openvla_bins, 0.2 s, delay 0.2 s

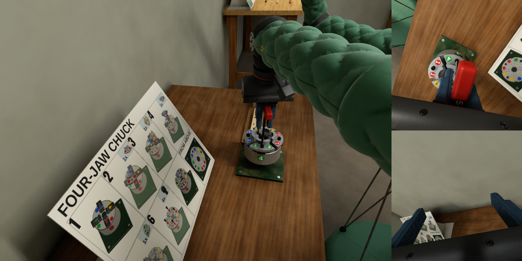R 183 -538 844, -92 38 11, 0 -28 96, 110. L 170 -20 680, 8 79 61, -100 3 8, 15. Camera 1416, -8 -79 -61

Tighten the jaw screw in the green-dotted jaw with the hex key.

128 128 128 128 128 128 255 127 129 128 121 58 73 1
